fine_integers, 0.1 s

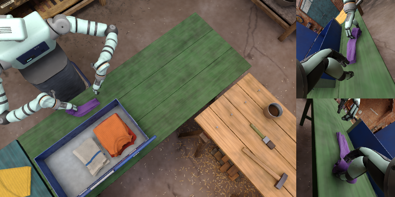R 478 -29 16, 9 7 -99, 74 66 11, 38, tips 13 14 104, 18 65 105, 4 65 106. L 499 180 77, 0 0 -100, -48 88 0, 24, tips 13 -21 104, 18 -58 106, 3 -58 105. Base. Camera 1084 82 1470, -23 21 -95, 63 77 2
47820,-2937,1616,12679,28168,1564,3844,1264,1385,10444,1802,6493,10549,350,6486,10562,49891,17972,7705,-7715,30441,44,2418,1257,-2108,10421,1817,-5767,10577,349,-5806,10504,0,0,0

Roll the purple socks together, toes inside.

47998,-2766,1559,12659,28120,1765,3016,1264,1783,10444,1802,5994,10550,352,5881,10563,49888,17975,7707,-7715,30442,42,2403,1253,-2088,10419,1809,-5765,10570,349,-5823,10529,4,9,0
